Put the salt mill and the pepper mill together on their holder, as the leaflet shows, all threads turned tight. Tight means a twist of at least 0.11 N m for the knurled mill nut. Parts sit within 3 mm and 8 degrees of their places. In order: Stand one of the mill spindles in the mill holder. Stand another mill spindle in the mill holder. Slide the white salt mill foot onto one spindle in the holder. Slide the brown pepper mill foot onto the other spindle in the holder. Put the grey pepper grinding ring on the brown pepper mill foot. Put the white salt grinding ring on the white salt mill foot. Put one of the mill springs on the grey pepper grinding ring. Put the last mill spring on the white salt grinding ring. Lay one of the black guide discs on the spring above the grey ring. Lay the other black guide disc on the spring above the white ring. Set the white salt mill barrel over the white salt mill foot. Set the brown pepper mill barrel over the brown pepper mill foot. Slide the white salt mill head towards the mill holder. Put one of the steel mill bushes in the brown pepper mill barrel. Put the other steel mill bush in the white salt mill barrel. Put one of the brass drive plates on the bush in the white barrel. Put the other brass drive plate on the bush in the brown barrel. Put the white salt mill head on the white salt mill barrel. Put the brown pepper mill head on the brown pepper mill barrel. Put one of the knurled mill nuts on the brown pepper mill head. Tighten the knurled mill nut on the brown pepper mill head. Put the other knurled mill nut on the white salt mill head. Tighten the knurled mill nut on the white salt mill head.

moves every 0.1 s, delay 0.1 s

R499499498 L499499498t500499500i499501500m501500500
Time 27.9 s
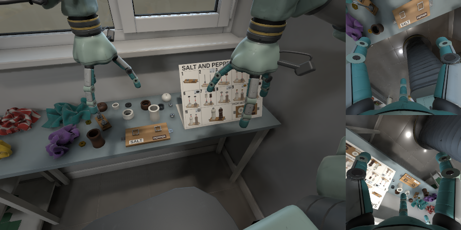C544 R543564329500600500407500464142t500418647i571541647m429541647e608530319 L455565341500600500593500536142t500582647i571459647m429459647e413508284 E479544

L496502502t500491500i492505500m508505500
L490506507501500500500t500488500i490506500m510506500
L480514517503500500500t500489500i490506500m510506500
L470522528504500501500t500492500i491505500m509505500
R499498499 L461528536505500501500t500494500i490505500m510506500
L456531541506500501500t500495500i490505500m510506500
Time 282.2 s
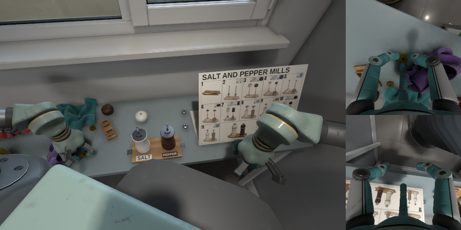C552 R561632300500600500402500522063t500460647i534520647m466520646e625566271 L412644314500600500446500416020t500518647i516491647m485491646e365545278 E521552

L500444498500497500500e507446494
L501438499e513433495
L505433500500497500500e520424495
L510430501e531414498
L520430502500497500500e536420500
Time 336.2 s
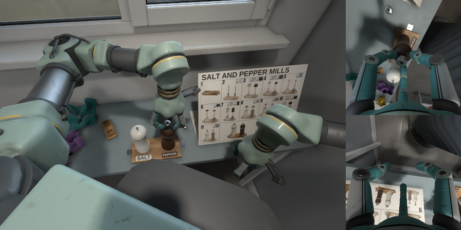C552 R561632299500600500402500522063t500460647i534520647m466520646e624566271 L497610326498600501593502463034t500524647i521488647m478487646e432562343 E521552

L500499499502425499500
L500499499502425499500e502515499
L499499498502425499500e502508499
L499499498501425499500e502505499
L500498499501425498500e501501499
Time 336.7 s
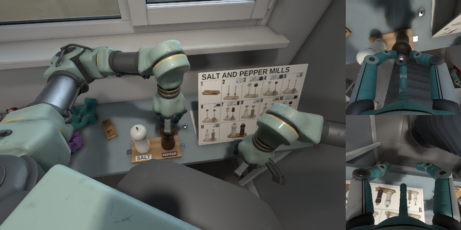C552 R561631299500600500402500522063t500460647i534520647m466520646e624566271 L497610326498600502579500562034t500524647i521488647m478487646e433567342 E521552

L500499499501425498500e499498500
L500499499501425499500e501499500
L500499499501425499500e499497501
L500498499502425499500
L500499499502425499500e501502500
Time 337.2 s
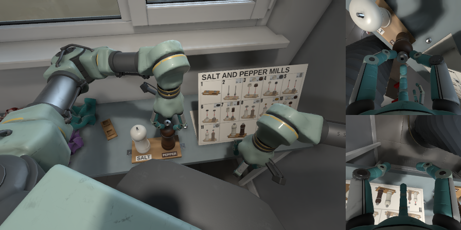C552 R561631299500600500402500522063t500460647i534520647m466520646e624566271 L497610326498600501487498599034t500524647i521488647m478487646e433566342 E521552

L500499499502425499500e501502500
L499499499501424499500e500498500
L499499499501424499500e499499500
L499499499501426498500
L500498499501433499500
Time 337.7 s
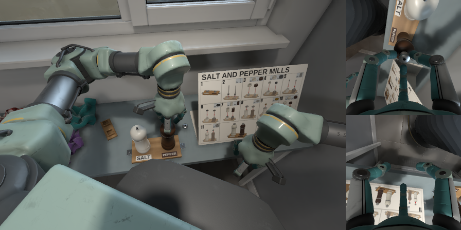C552 R561632299500600500402500522063t500460647i534520647m466520646e624566271 L497610326498600502408498538034t500524647i521488647m478487646e433567342 E521552

L500499498501443499500
L500499498501457499500t500500499
L500499499501469499500
L500499499501482500500
L500499499500491500500
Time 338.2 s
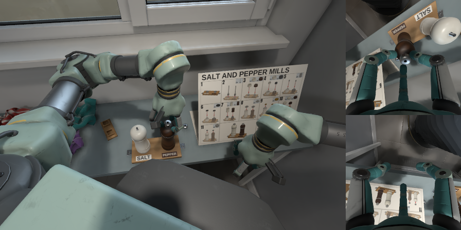C552 R561632299500600500402500522063t500460647i534520647m466520646e624566271 L497610326498600502402499479034t500524646i521488647m478487646e434572342 E521552

hold
hold
hold
L500499499500502500500t500497500i496502500m503502500
L500499499500505500500t500496500m504502500
L500499499500512500500t500496500i495502500
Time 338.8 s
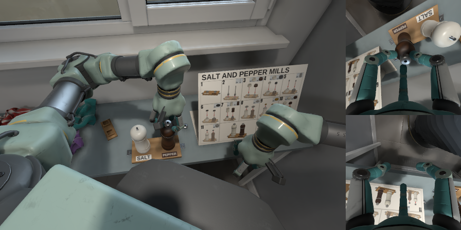C552 R561632299500600500402500522063t500460647i534520647m466520646e624566271 L497611326498600501402498478029t500523646i519489647m480489646e434572342 E521552

L499499499500520500500t500502500i496502500m504502500
L499499499500538501500i497502500m504502500
L499499499499554501500t500495498i494504497m505503497
L500499499499567501500t500484494i484509490m515509491
L500499499499572501500t500476489i476514483m523514484
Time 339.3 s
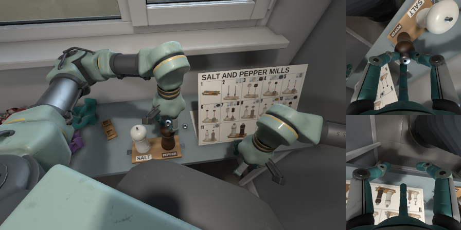C552 R561632299500600500402500522063t500460647i534520647m466520646e624566271 L497611326498600502409498541019t500520646i512492645m485491645e433567342 E521552

L500499499499574501500t500477488i476515482m525514482
L500498499499575501500i478515484m524515483
L500498499498575501500i479515484
L500498499499575501500
L500498499499575501500
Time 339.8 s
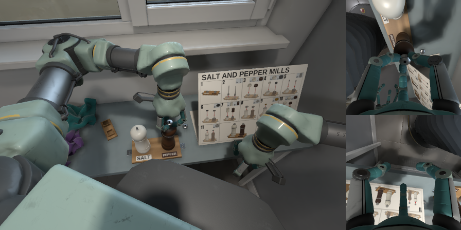C552 R561632299500600500402500522063t500460647i534520647m466520646e624566271 L497611326498600502479498598018t500520646i511492644m486491645e431558343 E521552

L500498499499575501500
L500498499499575502500
L500498499499575502500
L500499498499575501500
L500499498499575501500
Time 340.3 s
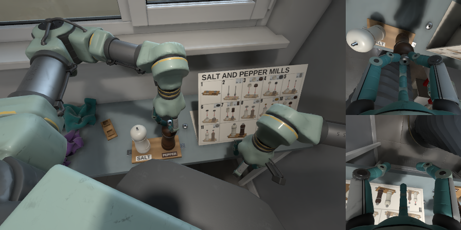C552 R561632299500600500402500522063t500460647i534520647m466520646e624566271 L497611326498600502580500560018t500520646i511492644m486491644e431549343 E521552

L500499499499575501500
L500498499499575501500i480515485
L500498499499575501500
L500498499499575501500
L500499499499575502500
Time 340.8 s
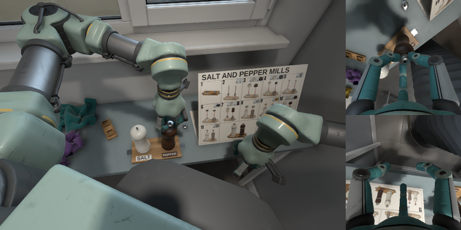C552 R561632299500600500402500522063t500460647i534520647m466520646e624566271 L497611326498600502596502471018t500520646i511492644m486491644e432541343 E521552

L500499499499575502500
L500499499499575502500
L500499499498576501500
L499498499498576501500
L499498499498575501500
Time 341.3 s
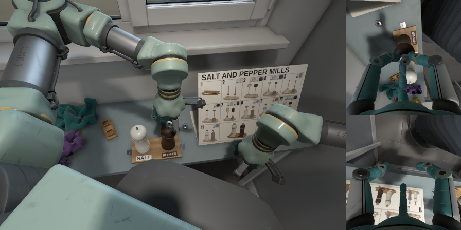C552 R561632299500600500402500522063t500460647i534520647m466520646e624566271 L497611326498600502522502403018t500520646i511492644m486491644e433534342 E521552

L499499499499575501500
L500499499499574501500
L500499498499569501500
L500498499499561501500
L500498499499547501500
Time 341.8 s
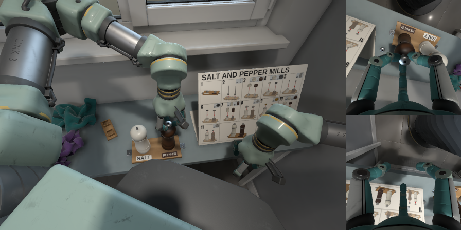C552 R561632299500600500402500522063t500460647i534520647m466520646e624566271 L497611326498600501431500427018t500520646i511492644m486491644e435528341 E521552

L500498499500533500500
L500498499500519500500
Lt500477488i481516486m523515484
hold
hold
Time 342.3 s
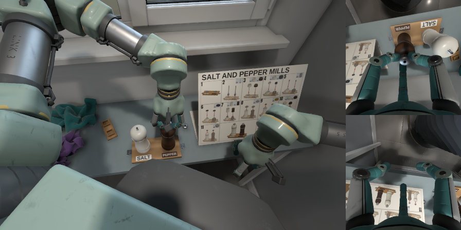C552 R561632299500600500402500522063t500460647i534520647m466520646e624566271 L497611326498600501413499451018t500520646i512492645m487491644e435526341 E521552

hold
L499498499500498500500t500483491i484512489m517512489
L497497499500495500500t500494498i494504497m506505497
L497497499501489499500t500501500i501500500m499500500
L498497498501480499500t500502500i502499500m498499500
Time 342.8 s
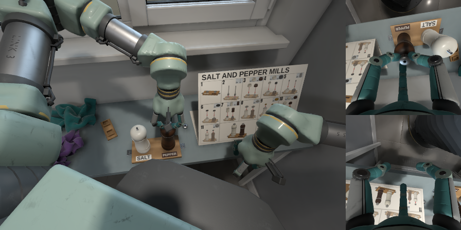C552 R561632299500600500402500522063t500460647i534520647m466520646e624566271 L497611326498600501415499447020t500521646i513492645m486490645e434526340 E521552

L499498498501463499500t500503500i502499500m497498500
L500499499501446499500t500503500i503498500m497498500
L499499499501433499500t500505500i508496501m494498501
L499499499501427499500t500503500i508496501m494498501
L499499499501425499500
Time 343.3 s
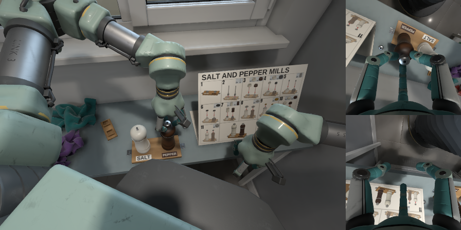C552 R561632299500600500402500522063t500460647i534520647m466520646e624566271 L497610326498600502481501402035t500526646i521487646m479487646e433531341 E521552

L500499499501425499500m497499501
L500499499502425499500
L500499499502425499500t500501500i501500500
L500499498502425499500m499500500
L500499499502425498500e496516502
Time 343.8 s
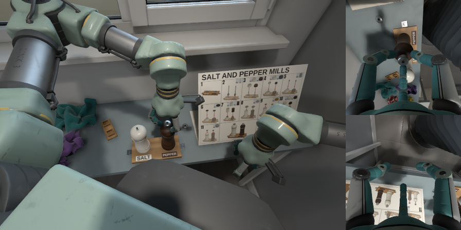C552 R561632299500600500402500522063t500460647i534520647m466520646e624566271 L497611326498600502568503426038t500527646i523487646m477486647e431537342 E521552

L500499499502425498500
L499499499501425498500
L499499499501425499500
L499499499501425499500
L500499499501425499500
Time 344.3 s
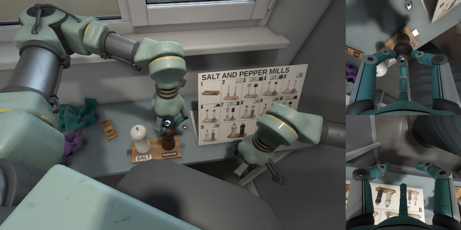C552 R561632299500600500402500522063t500460647i534520647m466520646e624566271 L496611326498600501598501521038t500527646i523487646m476486646e430544343 E521552

L500499499502425499500
L500499498502425499500
L500499498502425499500
L500499498502425499500
L500499499501425498500
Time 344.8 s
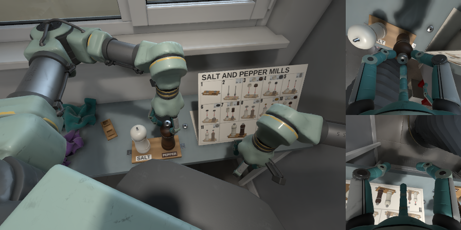C552 R561632299500600500402500522063t500460647i534520647m466520646e624566271 L496611326498600502531499595038t500527646i523487646m476486646e430552343 E521552

L500499499501425498500
L500499499501425499500
L500499499501425499500
L500499499501425499500
L500499499502425499500
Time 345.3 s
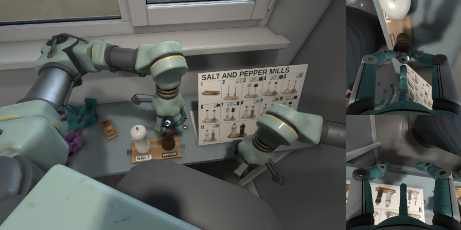C552 R561632299500600500402500522063t500460647i534520647m466520646e624566271 L497611326498600501434498575038t500527646i523487646m476486646e431561343 E521552

L500499499501427499500
L500499499501439499500
L500499499501453499500
L499499499501467500500
L499499498501476500500
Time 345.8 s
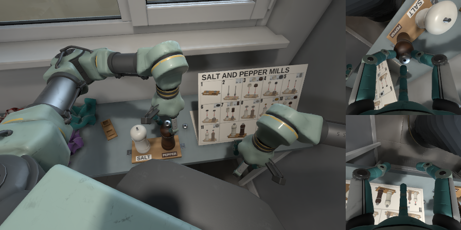C552 R561632299500600500402500522063t500460647i534520647m466520646e624566271 L497611326498600502400498504038t500527646i523487646m476486646e432568342 E521552

L500498499500485500500
hold
L500499499
hold
hold
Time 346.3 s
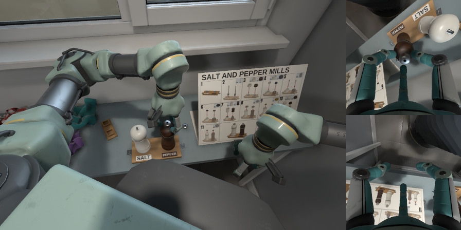C552 R561632299500600500402500522063t500460647i534520647m466520646e624566271 L497611326498600501400498491038t500527646i523487646m476486646e432569342 E521552

hold
L499499499501502500500t500493500i496502500m507504500
L500499499500505500500t500490500m508505500
L500498499500511500500m504502500
L500498499500520500500t500496500i496502500m504502500
L500498499500538500500t500501500i496502500m501500500
L500499499499555501500i496502500m501501500
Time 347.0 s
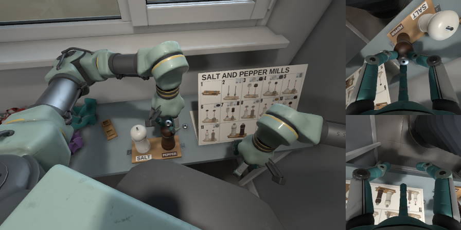C552 R561632299500600500402500522063t500460647i534520647m466520646e624566271 L497611326498600502400498505025t500519647i519489646m482489647e432568342 E521552

L500499499499567501500t500496498i496503498m505503497
L500499499499572501500t500486495i487508493m515509492
L500499499499574501500t500478489i478513485m524514484
L500498499499575501500t500477487i475515482m527516481
L500498499499575501500t500478488
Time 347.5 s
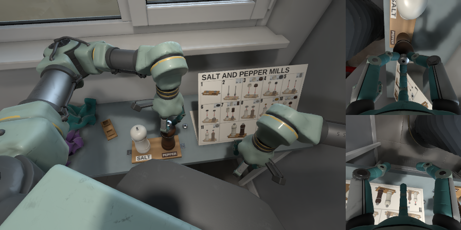C552 R561632299500600500402500522063t500460647i534520647m466520646e624566271 L497611326498600502444498583019t500517646i514491645m485491645e431559343 E521552

L500498499499575501500t500479488i476515483
L500498498499575502500
L500498498499575502500
L500498499499575502500
L500498499498575501500
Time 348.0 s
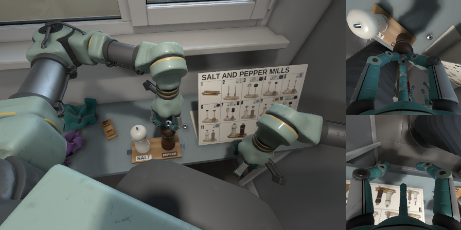C552 R561632299500600500402500522063t500460647i534520647m466520646e624566271 L497611326498600502544499590018t500517645i514491645m485491645e431550343 E521552

L500498499498575501500
L499499499499575501500
L499499499499575501500
L499499499499575501500
L500498499499575501500m525515482
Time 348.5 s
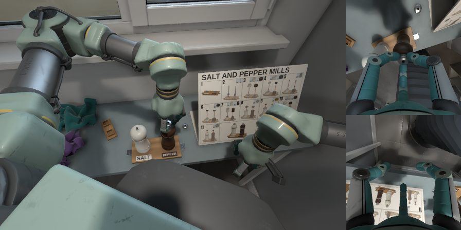C552 R561632299500600500402500522063t500460647i534520647m466520646e624566271 L497611326498600502600502497018t500517645i514491645m485491645e431542343 E521552

L500498499499575501500
L500498499499575501500
L500498499499575501500
L500498499499575501500
L500499499499575502500
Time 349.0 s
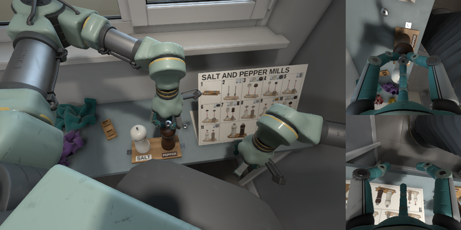C552 R561632299500600500402500522063t500460647i534520647m466520646e624566271 L497611326499600502557502418018t500517645i514491645m486491645e432535342 E521552

L500499499499576502500
L500499499499576502500
L500498499499575501500
L500498499499573501500
L500498499499564501500
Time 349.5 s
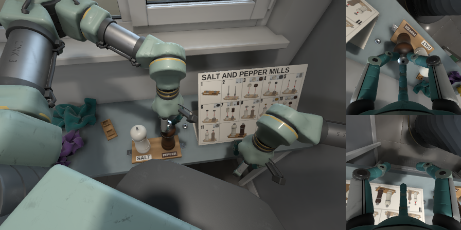C552 R561632299500600500402500522063t500460647i534520647m466520646e624566271 L497611326498600502458501409018t500517645i514491645m486491645e433529341 E521552

L500498499499552501500
L500499498499538501500
L500499499499527500500
L500499499500517500500
hold
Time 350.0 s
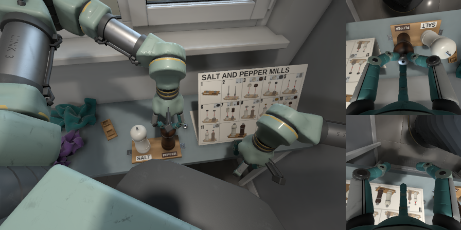C552 R561632299500600500402500522063t500460647i534520647m466520646e624566271 L497611326498600501413499451018t500517645i514491645m486491645e434526340 E521552

hold
hold
hold
L499498499500498500500t500484492i481511488m520511488
L498498499500495500500t500494498i493504497m507504497
L498498499500488500500t500501500i501500500m499500500
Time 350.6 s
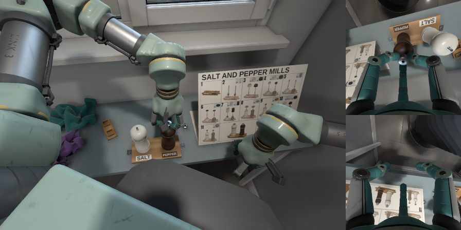C552 R561632299500600500402500522063t500460647i534520647m466520646e624566271 L496611326498600502411499454019t500517646i515491645m486490645e434526340 E521552

L499498498500480499500t500502500i502499500m498499500
L499498498501462499500t500503500i502498500m497499500
L500498498501446499500t500504499i503498499m497499499
L500499499502433499500t500506500i505497500m495498500
L500499499501428499500i505498501
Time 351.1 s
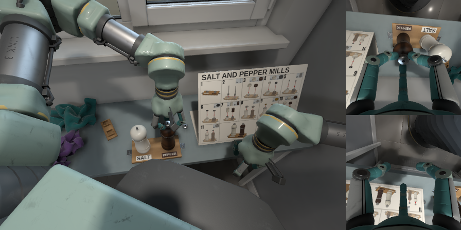C552 R561632299500600500402500522063t500460647i534520647m466520646e624566271 L496611326498600502439500421027t500521646i518489645m482489645e433529341 E521552

L500499499501426499500m496499501
L499499499501425499500t500502501
L499499499502425499500
L499499499502425499500e497514502
L500499499502425499500
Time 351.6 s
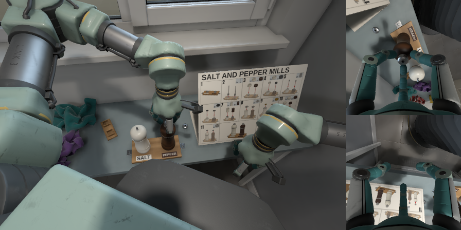C552 R561632299500600500402500522063t500460647i534520647m466520646e624566271 L496611326498600502536502407036t500526647i522487646m478487646e431535342 E521552

L500499499502425498500
L500499499502424498500
L500499499501424498500
L500499499501425499500
L500499499501425499500
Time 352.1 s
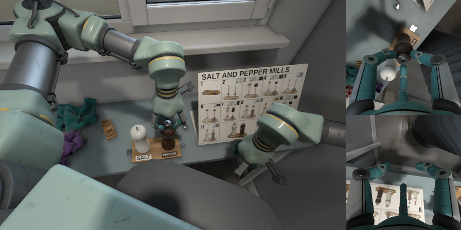C552 R561631299500600500402500522063t500460647i534520647m466520646e624566271 L496610326498600501600502495036t500526647i522487646m478487646e430542342 E521552

L500499499502425499500
L499499498502425499500
L499499499502425499500
L500499499501425499500
L500499499501425498500
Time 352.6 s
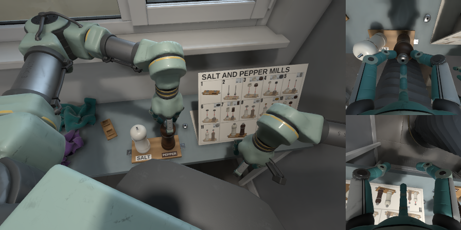C552 R561631299500600500402500522063t500460647i534520647m466520646e624566271 L496610326498600502563500578036t500526647i522487646m478487646e430549343 E521552

L500499499501425498500
L500499499502425499500
L499499498501425499500
L500499498501425499500
L500499499501425499500
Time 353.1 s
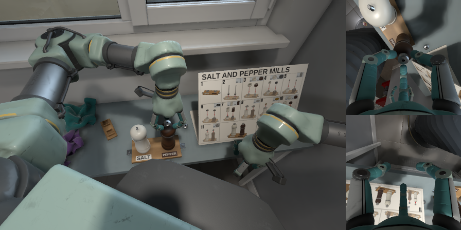C552 R561631299500600500402500522063t500460647i534520647m466520646e624566271 L496610326498600502465498594036t500526647i522487646m478487646e430558343 E521552

L500499499501425499500
L500499499502427499500
L500499499502436499500
L500499499501448499500
L500499499501462499500
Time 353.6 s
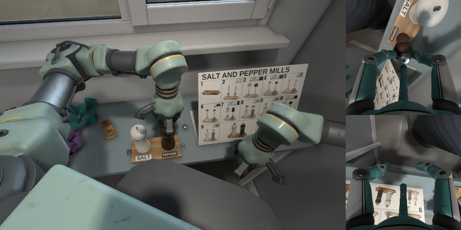C552 R561631299500600500402500522063t500460647i534520647m466520646e624566271 L496610326498600502403498522036t500526647i522487646m478487646e431566342 E521552

L499499499500473499500
L499499499500484500500
L500499499500492500500
L500498499
hold
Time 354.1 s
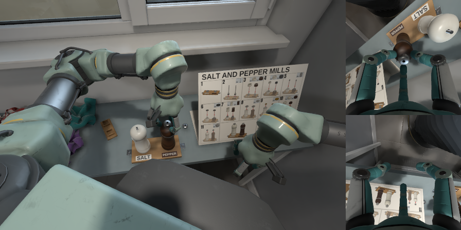C552 R561631299500600500402500522063t500460647i534520647m466520646e624566271 L496610326498600501400498491036t500526647i522487646m478487646e432569342 E521552

hold
hold
L500499499500502500500t500495500i496502500m504502500
L500499499500505500500
L500499499500511500500t500495500
L500499499500520500500t500495500i496502500m504502500
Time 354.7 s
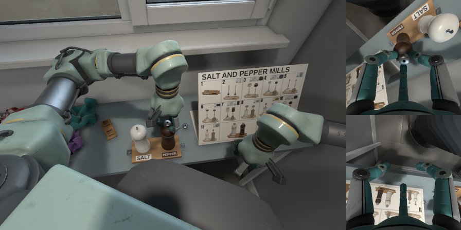C552 R561631299500600500402500522063t500460647i534520647m466520646e624566271 L496610326498600501400498496028t500522647i519489646m481489646e432568342 E521552

L499499499500537501500t500496500i496502500m504502500
L499499499499554501500t500496499i496502499m504502499
L499499499499567501500t500490495i488507494m513507494
L500499498499572501500t500483491i480513487m521512487
L500499499499574501500t500479488i475516482m526514482
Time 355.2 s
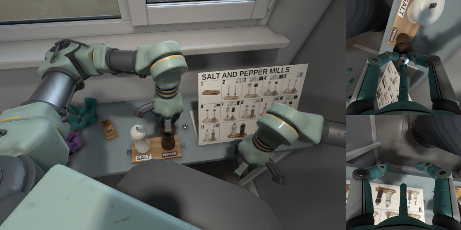C552 R561631299500600500402500522063t500460647i534520647m466520646e624566271 L496611326498600502428498570019t500517646i514491645m484492646e430562342 E521552

L500498498499575501500t500479488m526514482
L500498499499575501500
L500498499499575501500
L500498499499575502500i476516483
L500498499499575502500
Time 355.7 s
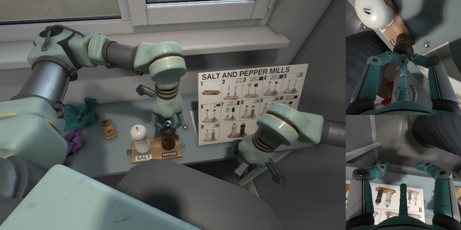C552 R561631299500600500402500522063t500460647i534520647m466520646e624566271 L496611326498600502524499597018t500517645i514491645m485492645e430553343 E521552

L500498499499575502500
L500498499499575501500
L499498498498575501500
L499499498498575501500
L499499499499575501500
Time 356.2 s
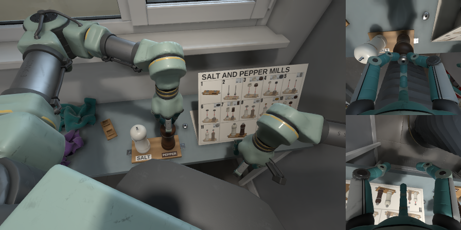C552 R561631299500600500402500522063t500460647i534520647m466520646e624566271 L496611326498600501592501538018t500517645i514491645m485492645e430544343 E521552

L500499499499575501500
L500498499499575501500
L500498499499575502500
L500498499499575502500
L500498499499576501500
